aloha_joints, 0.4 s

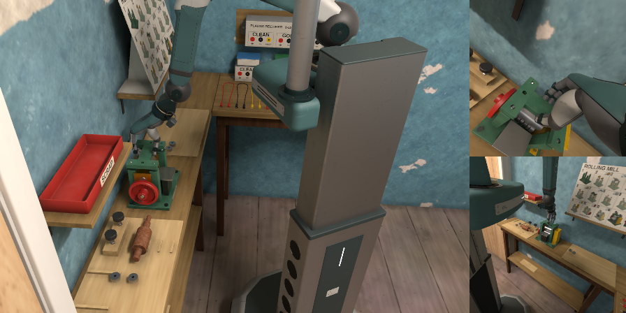R joints -65 58 111 -25 3, 262 483 165, -4 -1 -100, 45 89 -2, 29, tips 15 24 124, 23 68 125, 7 68 125. Torso joints 935. Base. Camera -790 652 890, 74 -33 -58, -39 -92 2
[-1.141, 1.015, 1.932, -0.430, 0.054, 0.31, 0.015, 0.024, 0.124, 0.023, 0.068, 0.125, 0.007, 0.068, 0.125, 0.935, 0.000, 0.000, 0.000]

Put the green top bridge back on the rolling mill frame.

[-1.140, 1.048, 1.913, -0.445, 0.053, 0.15, 0.020, 0.067, 0.105, 0.021, 0.044, 0.117, 0.006, 0.048, 0.116, 0.936, 0.000, 0.000, 0.000]
